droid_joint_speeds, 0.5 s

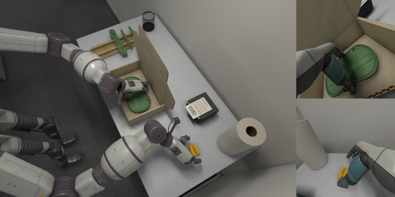R joints 47 41 -22 84 -1 -78 120, 843 -568 71, 64 -3 -77, -5 -100 0, 64, tips 22 1 153, 22 116 154, 8 55 93. L joints 68 9 -69 89 13 -93 62, 717 -139 21, 1 16 -99, -100 1 -1, 119, tips 21 15 151, 29 -131 153, 6 -129 154. Torso joints 521. Base. Camera 574 -627 992, 19 39 -90, 90 -43 0

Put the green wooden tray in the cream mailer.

[0.00, 0.00, 0.00, 0.00, 0.00, 0.00, 0.00, 0.46, 0.000, 0.000, 0.000, 0.000, 0.000, 0.000, 0.000, 0.000, 0.000, 0.01, 0.00, 0.01, 0.02, 0.01, -0.02, -0.01, 0.00, 0.000, 0.057, -0.010, 0.001, -0.039, -0.012, -0.001, -0.022, -0.003, 0.000, 0.000, 0.000, 0.000]
